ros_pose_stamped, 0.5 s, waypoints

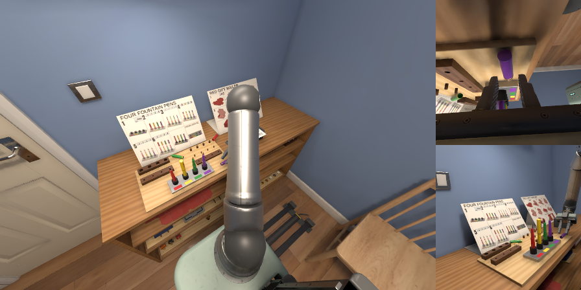R 413 -204 46, -2 70 -71, -100 -3 0, 30. Base. Camera 1 107 690, 59 -37 -71, -53 -85 0
pose: {position: {x: 0.4132, y: -0.2040, z: 0.0458}, orientation: {x: -0.665, y: 0.643, z: 0.272, w: 0.265}}
gripper: {position: 0.0305}
base: {forward: 0.0000, left: 0.0000, turn_left: 0.000}

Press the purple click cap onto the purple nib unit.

pose: {position: {x: 0.4129, y: -0.1970, z: 0.0302}, orientation: {x: -0.664, y: 0.643, z: 0.275, w: 0.264}}
base: {forward: 0.0000, left: 0.0002, turn_left: 0.000}
